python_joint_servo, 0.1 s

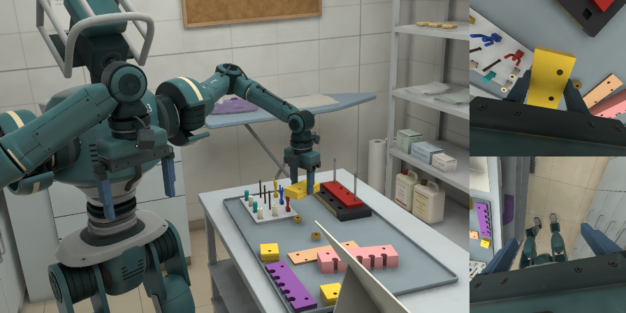R joints 97 34 -65 106 -76 115 -103, 396 -128 1230, 0 0 -100, 0 -100 0, 110. L joints 80 124 -102 119 85 -70 83, 174 538 974, 0 -1 -100, 100 -4 0, 54. Torso joints 489. Base. Camera 1103 -498 1573, -72 60 -33, 66 75 -6
right.servo_j([1.687, 0.586, -1.138, 1.846, -1.323, 2.016, -1.803])
right.gripper.move(0.110)
left.servo_j([1.394, 2.161, -1.777, 2.076, 1.492, -1.214, 1.445])
left.gripper.move(0.054)
torso.move(0.489)
base.move(0.000, 0.000, 0.000)

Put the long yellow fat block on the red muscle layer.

right.servo_j([1.685, 0.587, -1.139, 1.848, -1.324, 2.014, -1.804])
left.servo_j([1.432, 2.143, -1.712, 1.890, 1.560, -1.302, 1.611])
left.gripper.move(0.046)
torso.move(0.490)
